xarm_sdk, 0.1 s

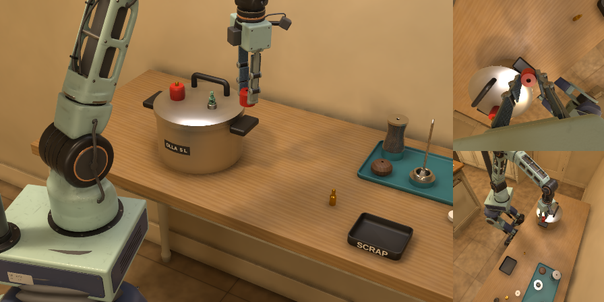R 443 -250 223, -1 2 -100, -78 -62 0, 36. Camera -884 -498 919, 82 19 -54, 22 -98 -1
arm.set_servo_cartesian([443.0, -249.5, 223.1, -179.8, 1.3, -51.6])
arm.set_gripper_position(225)

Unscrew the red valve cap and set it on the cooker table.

arm.set_servo_cartesian([433.2, -298.9, 178.2, -179.9, 0.6, -56.1])
arm.set_gripper_position(0)
